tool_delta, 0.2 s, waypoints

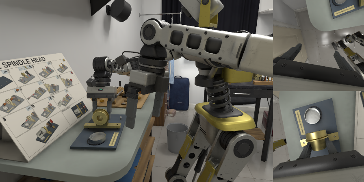R -145 303 743, -2 97 -26, -100 0 8, 44. L 16 199 479, -15 99 -2, 58 10 81, 110. Base. Camera 1229, -1 26 97, 100 2 0

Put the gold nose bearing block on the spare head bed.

R499500504500500500490 L500500500 B500500500
